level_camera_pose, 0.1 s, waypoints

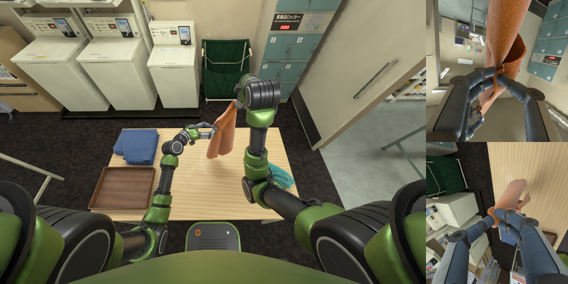R 109 445 472, -9 91 41, -1 41 -91, 0, tips 0 -11 145, 12 3 146, -12 5 147. L 3 623 472, 92 17 34, -36 9 93, 0, tips 0 8 143, 12 -9 145, -12 -10 146. Base. Head 0 57. Camera 1831, 0 85 53, 100 0 0
R527611368491591541499541409000t500500500i500500500m500500500 L501656368592517534464509593000t500500500i500500500m500500500 B500500500 E500500

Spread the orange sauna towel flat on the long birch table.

Rt500520490i500484492m500483491 L501656368592517535464509593000t500484492i500513494m500514493 E501500
